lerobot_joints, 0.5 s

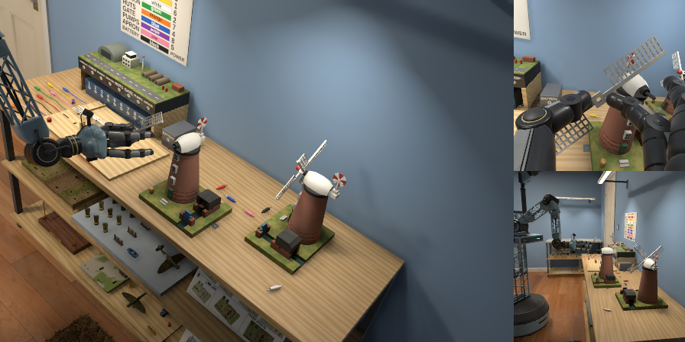R joints 0 57 -25 100 -34 -78 114, 956 -120 260, 94 34 -3, 34 -93 13, 20, tips 0 -24 176, 30 95 176, 0 20 177, -30 94 176. Torso joints 577. Base. Camera 727 -1402 1106, 39 71 -58, 92 -36 18
{"j1.pos": 0.4, "j2.pos": 56.6, "j3.pos": -24.6, "j4.pos": 100.1, "j5.pos": -33.5, "j6.pos": -78.1, "j7.pos": 113.8, "grip.pos": 13, "thumb_x.pos": 0.0, "thumb_y.pos": -23.5, "thumb_z.pos": 175.7, "index_x.pos": 30.3, "index_y.pos": 94.9, "index_z.pos": 176.2, "middle_x.pos": 0.0, "middle_y.pos": 19.7, "middle_z.pos": 177.3, "ring_x.pos": -30.3, "ring_y.pos": 93.9, "ring_z.pos": 176.0, "t1.pos": 577.3, "forward.pos": 0.0, "left.pos": 0.0, "turn_left.pos": 0.0}

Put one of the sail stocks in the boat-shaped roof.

{"j1.pos": 13.0, "j2.pos": 70.1, "j3.pos": -22.0, "j4.pos": 76.7, "j5.pos": -37.4, "j6.pos": -90.2, "j7.pos": 120.6, "grip.pos": 3, "thumb_x.pos": 0.0, "thumb_y.pos": -17.2, "thumb_z.pos": 173.7, "index_x.pos": 30.3, "index_y.pos": 94.8, "index_z.pos": 176.3, "middle_x.pos": 0.0, "middle_y.pos": 7.7, "middle_z.pos": 173.3, "ring_x.pos": -30.3, "ring_y.pos": 94.5, "ring_z.pos": 175.9, "t1.pos": 577.5, "forward.pos": 0.0, "left.pos": 0.0, "turn_left.pos": 0.0}
